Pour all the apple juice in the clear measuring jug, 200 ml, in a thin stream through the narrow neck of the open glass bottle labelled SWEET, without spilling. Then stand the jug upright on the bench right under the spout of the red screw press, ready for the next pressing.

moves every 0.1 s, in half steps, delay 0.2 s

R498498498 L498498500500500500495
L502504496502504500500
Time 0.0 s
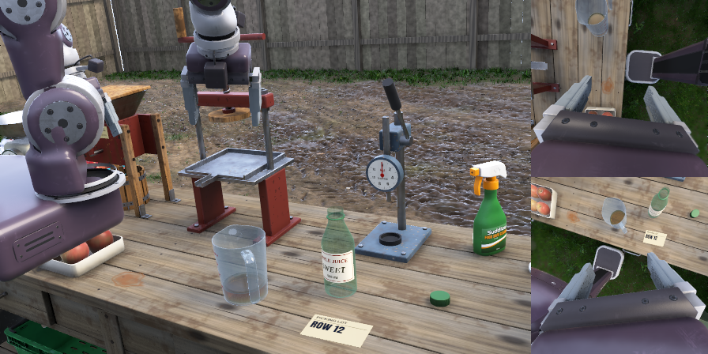C519 R477556486494593535599510489094e427460451 L400575550528594479436503423094e361466528

L510512494506510502495
L520522490510516502500
R500500500 L528530488516522504495
L534540484520530504500
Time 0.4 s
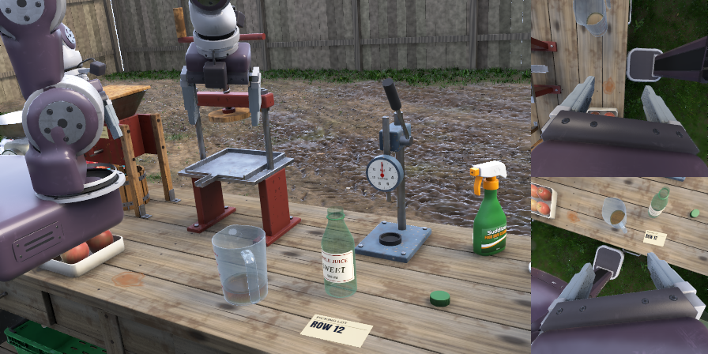C519 R477556486494593535599510489094e427460451 L403578549526595481431505428084e363467528

L542546480524536504495
L548552478528540502500
L552556476530544502495
L552560472532546500500
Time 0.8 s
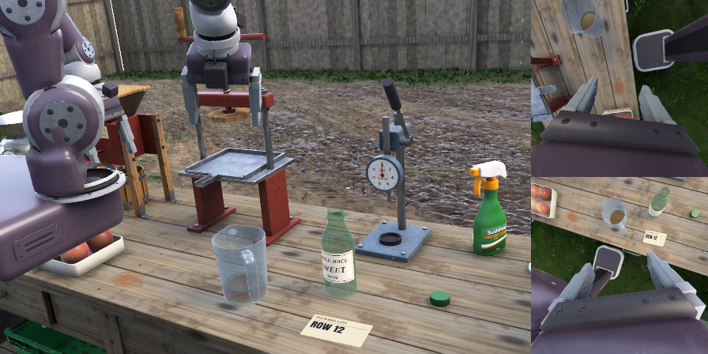C519 R477556486494593535599510489094e427460451 L412588545520598492415513449074e374471528

L554558470532546498495
L552556466532546498500
L552554466532548496494
L552552464532548494500
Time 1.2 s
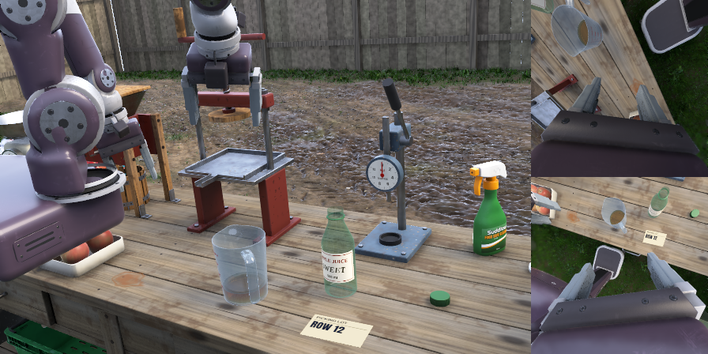C519 R478556486494593535599510489094e427460451 L423601539519598509403520485064e390480524

L552550462532546492495
L550550460532546492500
L548550458530548490495
L546550456530548490500
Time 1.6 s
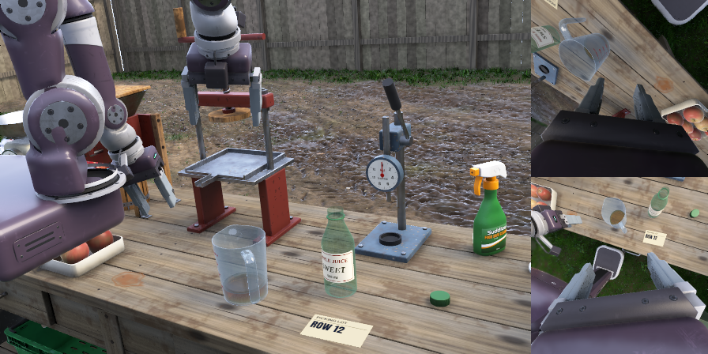C519 R478556486494593535599510489094e427460451 L432612532527594521405523519053e400488518

L546548456530548488495
L544548456530548486500
L542546456528546484495e538578456
L542544458528546482500e534580460
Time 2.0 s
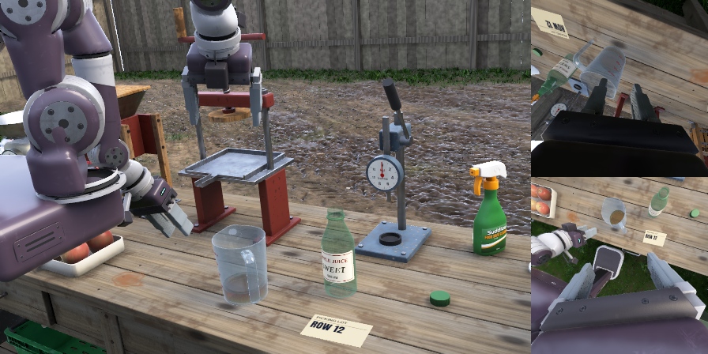C519 R478556486494593535599510489094e427460451 L443622523543586529419521555043e410502507

L542542462530546482495
L540538468530542480500
L536532476528538480500
L532526484526532480500
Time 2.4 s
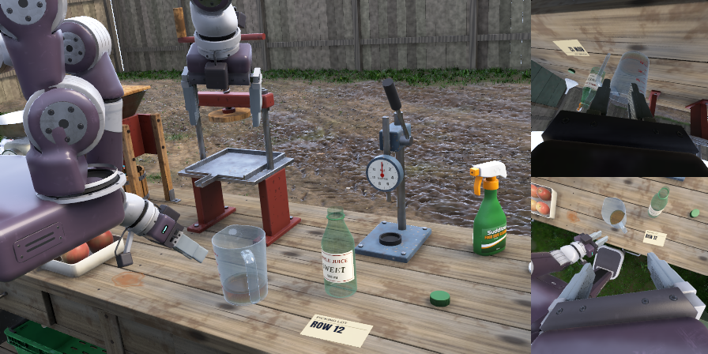C519 R478556486494593535599510489094e427460451 L453633514565571529448513584033e418523497

L528520492524526482500
L522514498520518484500
L516508502516512488500
L510504502510508492500
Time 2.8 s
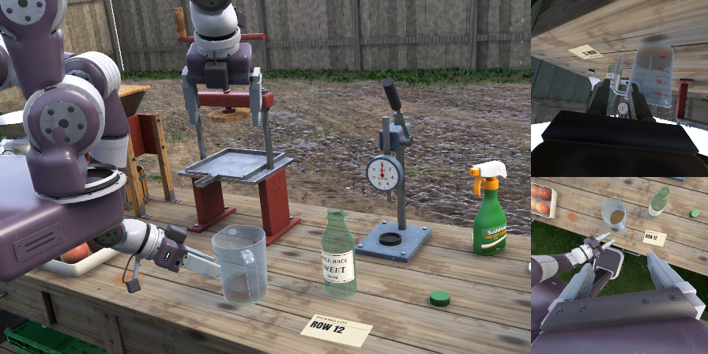C519 R478556486494593535599510489094e427460451 L460638511578557526467503594033e419537496

hold
L498498502
hold
hold
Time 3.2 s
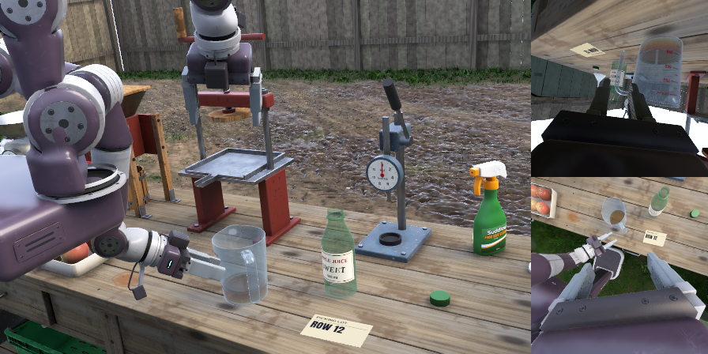C519 R478556486494593536599510489094e427460451 L461639511581553525470500595033e419540496

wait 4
L512506506
L530514510
L542522514
L548526514
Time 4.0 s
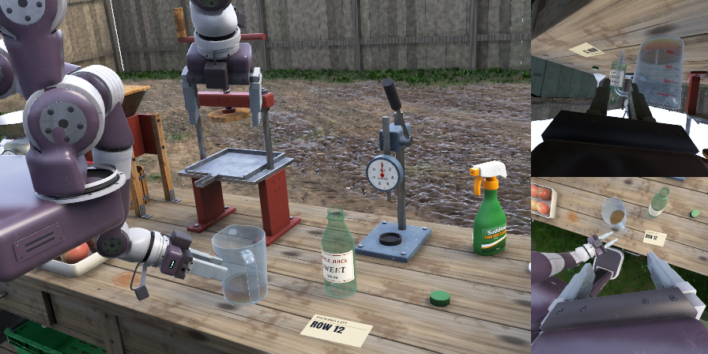C519 R477556486494593536599510489094e427460451 L464640512581553526470500595033e420541498

L548528516
L546530516
L538526514
L530520510
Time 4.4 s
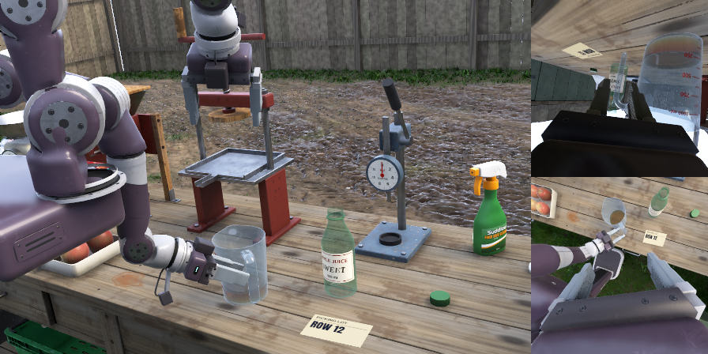C519 R478556486494593536599510489094e427460451 L475647515581553526470500595033e420548501

L522514508
L514508506
L504502502
hold
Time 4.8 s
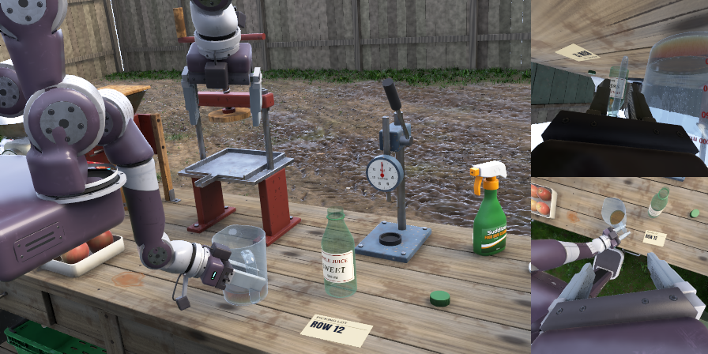C519 R478556486494593535599510489094e427460451 L481651517581553525470500595033e420552503

hold
L498498500500500500467
hold
hold
hold
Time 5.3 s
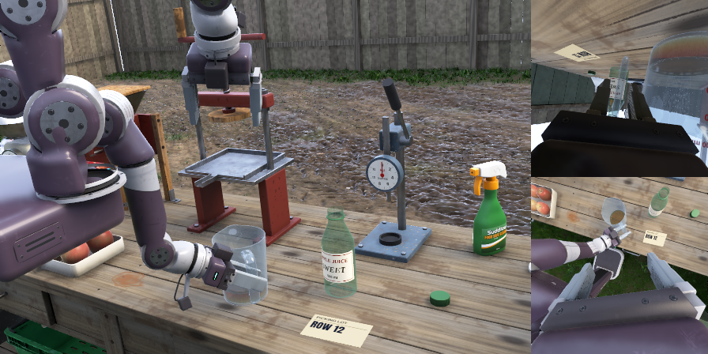C519 R478556486494593535599510489094e427460451 L481651517581553525470500595016e420552503

L496496500
L496488500
L498478500
L498462500
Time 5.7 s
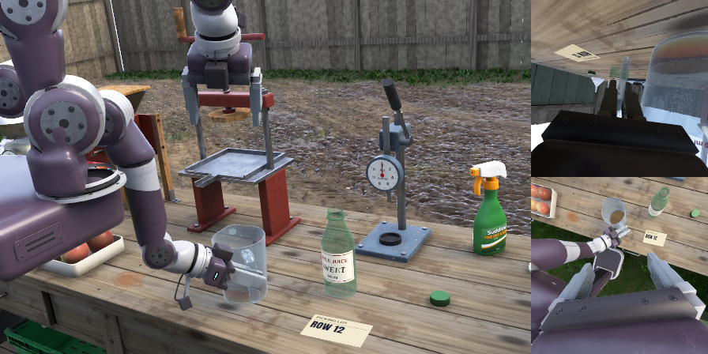C519 R478556486494593535599510489094e427460451 L481650517581553525470500595014e420552503

L498452500
L498448500
L498454500
L498470500
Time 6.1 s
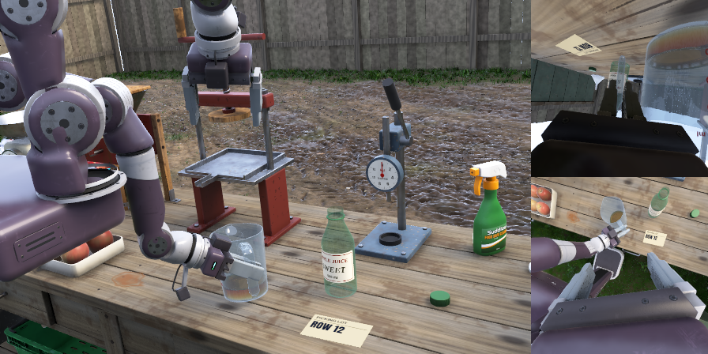C519 R478556486494593535599510489094e427460451 L481643517581554525470501595014e421543503

hold
hold
hold
L510484490498502498500
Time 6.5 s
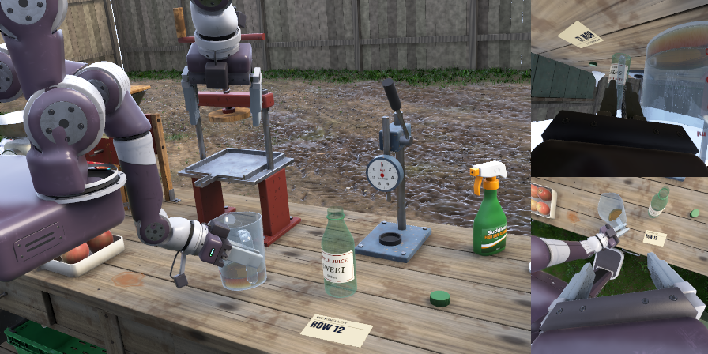C519 R478556486494593535599510489094e427460451 L481638517581553525470501595014e421540503

L522470480492504496500
L534454472486506496500
L540446466480506496500
L548434460478508494500
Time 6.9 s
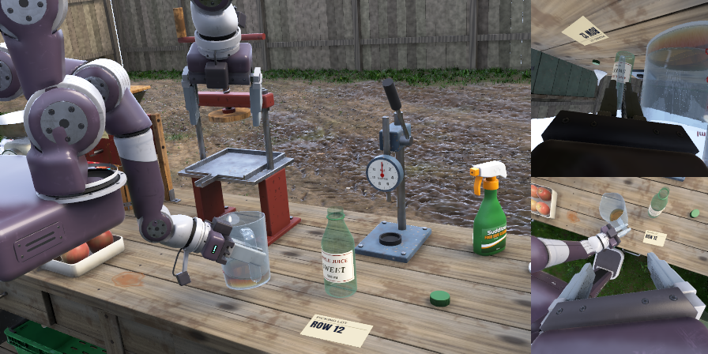C519 R478556486494593535599510489094e427460451 L484635515582553521472507596014e421535503

L550426456478508494500
L550422456478508494500
L552420454478508494500
L552422456478508494500
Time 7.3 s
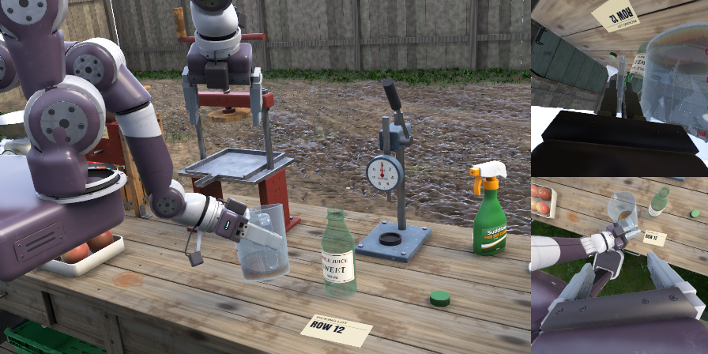C519 R478556486494593535599510489094e427460451 L495621506585553507477525594014e420525502

L554418458478508492500
L554420460476508492500
L558422464476508492500
L566426470474506492500
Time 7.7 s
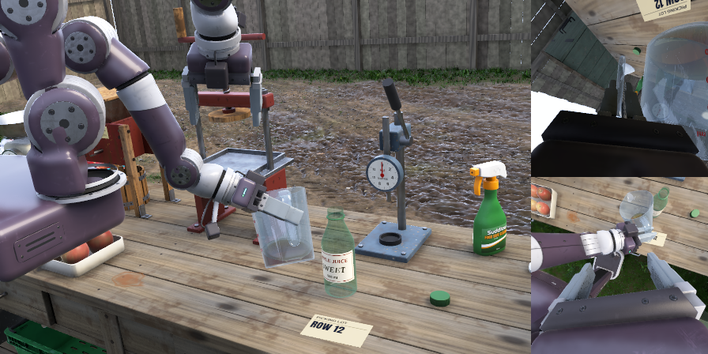C519 R478556486494593535599510489094e427460451 L507605496587549493483543589014e419517502

L570434478474504492500
L568446490474502492500
L562460502476500494500
L552476510478498494500
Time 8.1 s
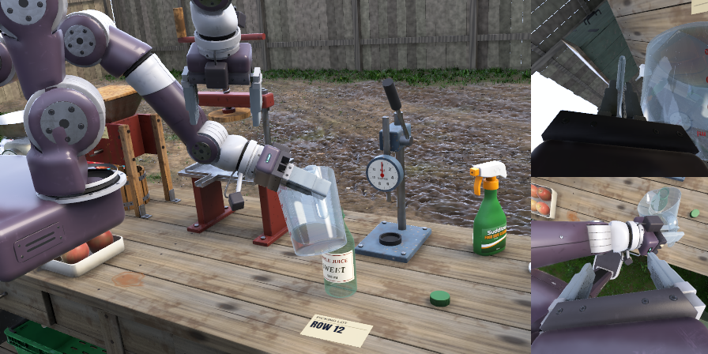C519 R478556486494593535599510489094e427460451 L521591490588542480488561578014e421519503

L540488514482496494500
L526498516484496496500
L518500514488496498500
L510500512492496498500
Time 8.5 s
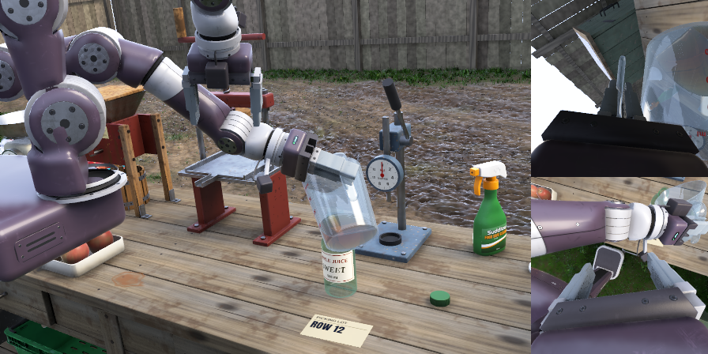C519 R478556486494593535599510489094e426460451 L531588492590536475489572568014e423526505

L506500508496498500500
hold
L498496500500500498500
hold
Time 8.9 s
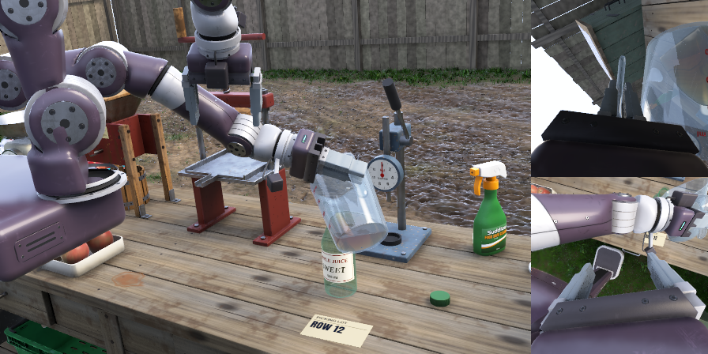C519 R478556486494593535599510489094e426460451 L535589494590534475488577563014e424532507

hold
L494494500500500500500
hold
L496496500
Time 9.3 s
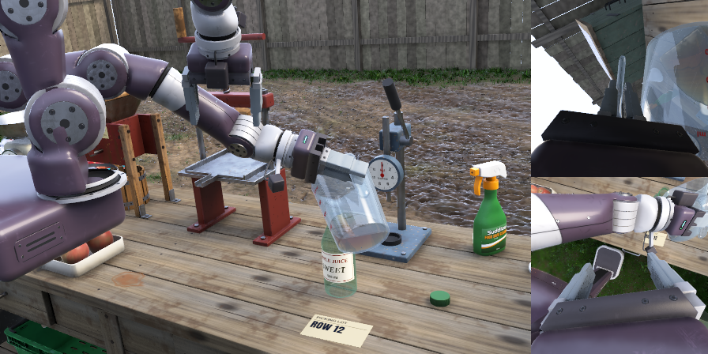C519 R478556486494593535599510489094e426460451 L535589494591534475489577562014e424532507

hold
hold
hold
hold
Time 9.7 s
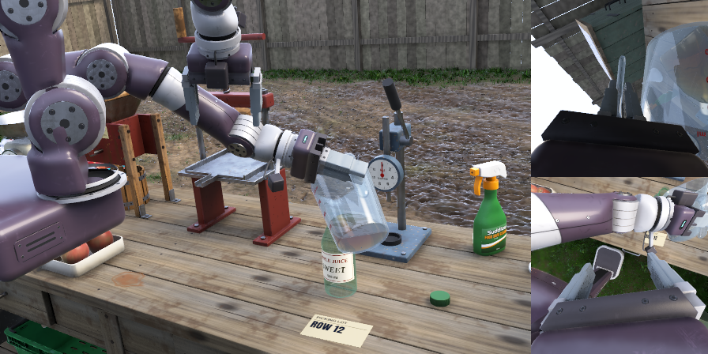C519 R478556486494593535599510489094e426460451 L535589495591534475489577562014e424532507

hold
hold
hold
hold
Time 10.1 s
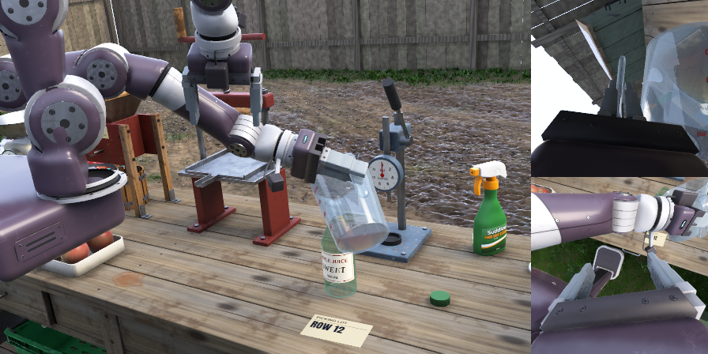C519 R478556486494593535599510489094e426460451 L535589494591534475489577562014e424532507

hold
hold
hold
hold
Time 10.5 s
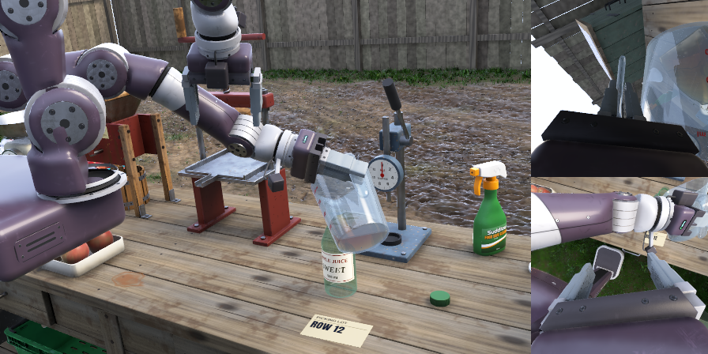C519 R478556486494593535599510489094e426460451 L535589495591534475489577562014e424532507

hold
hold
hold
hold
